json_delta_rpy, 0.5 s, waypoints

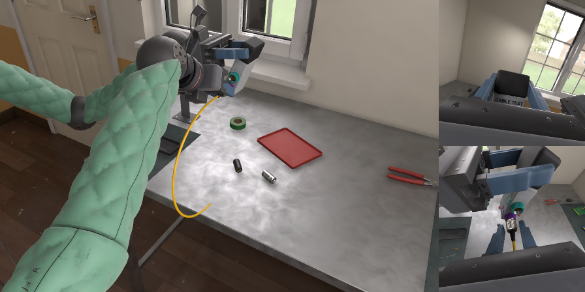R 843 51 1208, 60 52 -60, 77 -58 27, 31. L 911 86 1290, 78 -60 17, -61 -79 7, 60. Camera 732 -643 1578, 12 79 -60, 99 -15 0

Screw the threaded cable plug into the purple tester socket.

{"right": {"position": {"x": -0.5, "y": 1.1, "z": 0.5}, "rotation": {"roll": -15.8, "pitch": -18.2, "yaw": 4.2}, "grip": 0.00}, "left": {"position": {"x": 0.2, "y": 0.3, "z": 0.2}, "rotation": {"roll": -0.1, "pitch": 0.1, "yaw": 0.0}, "grip": 0.45}}
